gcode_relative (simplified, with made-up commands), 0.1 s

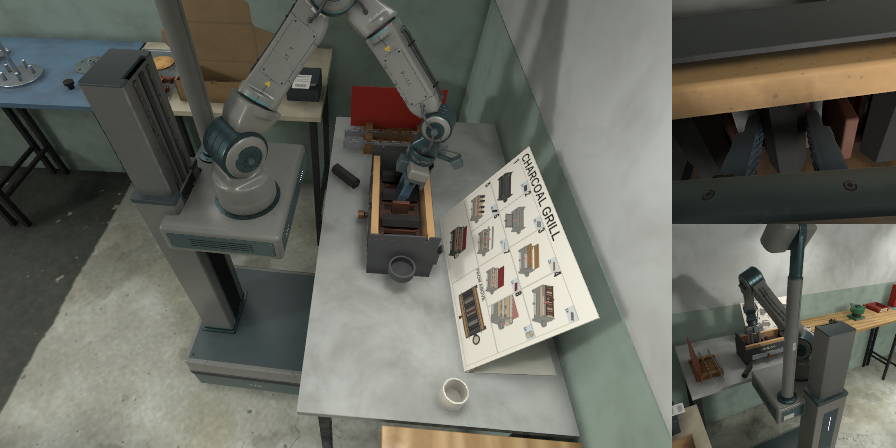R 452 70 88, -25 -8 -96, 4 -100 8, 35. Base. Camera 373 -680 857, -8 63 -77, 99 12 0

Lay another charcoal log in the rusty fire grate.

G91 G1 X0.1 Y-0.1 Z1.2 A-0.1 B0.2 C0.1 S45.2
